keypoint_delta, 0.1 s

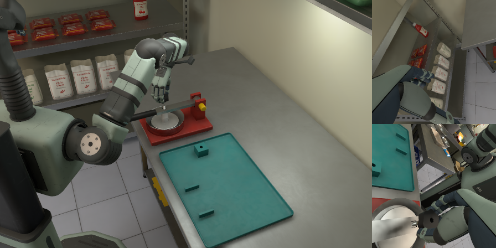R -87 759 1074, 0 100 0, -40 0 -92, 31, tips 12 14 105, 17 58 106, 4 58 106, -10 52 102. L -651 595 1234, 0 100 0, -33 0 -94, 81, tips 13 10 103, 18 -89 104, 3 -89 105, -11 -90 102. Base. Camera 915, 0 64 77, 100 1 0

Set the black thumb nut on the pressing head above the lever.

R500509497495499489507499516t501522495i500486496m500492497r500500500 L500500500500500500500500500
